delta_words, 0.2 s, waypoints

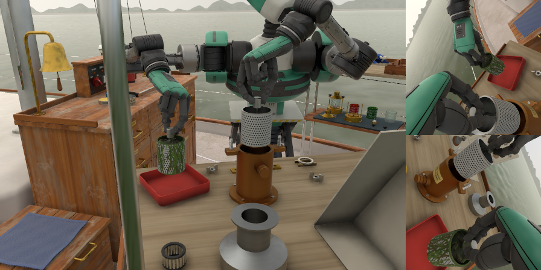R -80 266 767, -16 95 -26, 77 -5 -64, 8, tips 16 36 124, 24 56 125, 6 62 125, -10 43 56, -22 42 51. L 117 186 734, -6 97 -24, 100 6 -2, 8, tips 15 -32 124, 23 -53 125, 7 -59 125, -10 -43 56, -22 -42 51. Base. Camera 1309, 0 35 94, 100 1 0

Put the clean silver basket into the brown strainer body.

R right 1 down 27 away 1 tipaway 0 close 8t501516494i498494498m500490496r500500500l501499501 L down 20 away 1 tipaway 0 close 8t501484495i498508497m499508496r500500500l500500500 B500500500
